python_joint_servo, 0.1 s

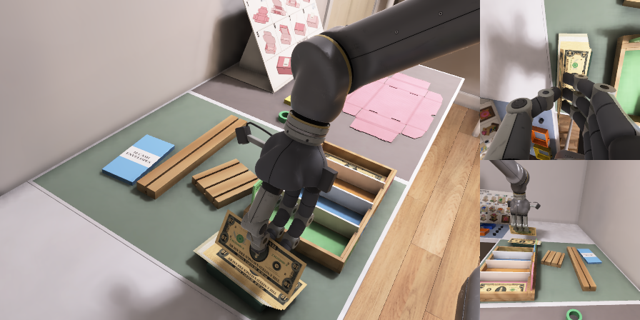R joints 19 3 20 125 6 58 73, 471 86 112, 6 30 -95, -19 -93 -31, 0, tips 0 -10 174, 30 11 179, 0 12 178, -30 11 178. Torso joints 599. Camera 330 522 602, 33 -73 -60, -87 -48 10
arm.servo_j([0.325, 0.061, 0.341, 2.186, 0.108, 1.010, 1.271])
arm.gripper.move(0.000)
arm.move_thumb(0.000, -0.010, 0.174)
arm.move_index(0.030, 0.011, 0.179)
arm.move_middle(0.000, 0.012, 0.178)
arm.move_ring(-0.030, 0.011, 0.178)
torso.move(0.599)

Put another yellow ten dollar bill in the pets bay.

arm.servo_j([0.368, 0.008, 0.299, 2.131, 0.049, 1.179, 1.160])
arm.move_thumb(0.000, -0.009, 0.174)
arm.move_index(0.030, 0.011, 0.178)
arm.move_middle(0.000, 0.007, 0.176)
